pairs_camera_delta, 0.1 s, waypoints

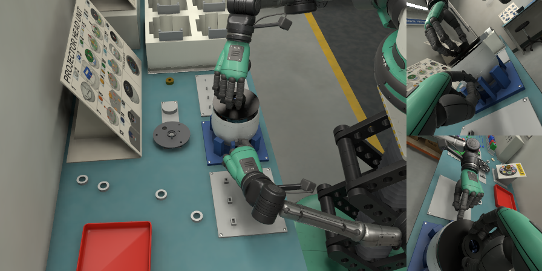R 85 -94 1119, 1 71 70, -25 68 -69, 37, tips 14 21 124, 22 73 126, 2 74 126, -12 65 122, -28 67 109. L 91 77 1102, -15 23 96, 22 96 -20, 0, tips 33 -78 94, 29 -109 122, 5 -40 64, -10 -37 59, -22 -37 54. Base. Camera 1672, 0 -71 -71

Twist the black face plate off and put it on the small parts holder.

R: position x=-1 y=-3 z=-4 rotation rx=+0.5 ry=-0.4 rz=+0.4 grip=-14 thumb thumb_x=+6 thumb_y=+45 thumb_z=-20 index index_x=-2 index_y=-30 index_z=-10 middle middle_x=+2 middle_y=-18 middle_z=-6 ring ring_x=+0 ring_y=+0 ring_z=+0 little little_x=+0 little_y=+0 little_z=+0 | L: position x=+0 y=-2 z=+11 rotation rx=-2.5 ry=+0.5 rz=-0.4 thumb thumb_x=+0 thumb_y=+0 thumb_z=+0 index index_x=+3 index_y=-10 index_z=-4 middle middle_x=+0 middle_y=+0 middle_z=+1 ring ring_x=+0 ring_y=+0 ring_z=+0 little little_x=+0 little_y=+0 little_z=+0 | base forward=+0 left=+0 turn_left=+0.1
